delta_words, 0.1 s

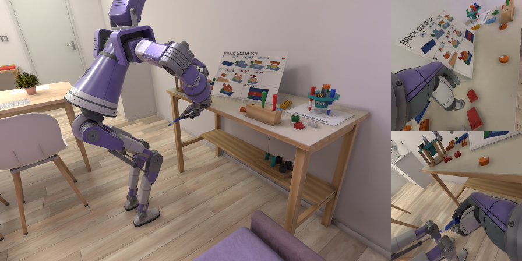R -98 440 1127, -81 56 19, 42 33 85, 11, tips 15 34 124, 23 60 125, 6 59 125, -10 43 56. L 12 304 1448, 0 100 0, -99 0 11, 39, tips 15 -20 124, 24 -74 125, 7 -74 125, -10 -40 66. Base. Camera 1168, -2 43 90, 100 6 0

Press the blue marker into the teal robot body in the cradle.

R right 0 close 11t502515495i499491497m500493497r500500500 L right 10 down 27 near 13 ccw 1 open 1t500499500i500500500m500500500r500500500 B500500500
